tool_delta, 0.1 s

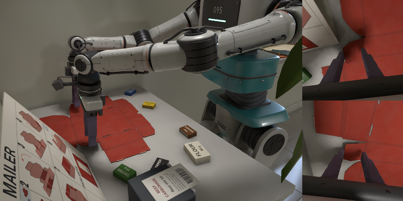R -344 410 853, -12 98 -15, 47 -8 -88, 46. L -209 410 583, -13 99 2, -45 -8 89, 47. Base. Camera 1256, -1 43 90, 100 2 0

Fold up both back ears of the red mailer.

R499508498498500500499 L499507496498500500499 B500500500
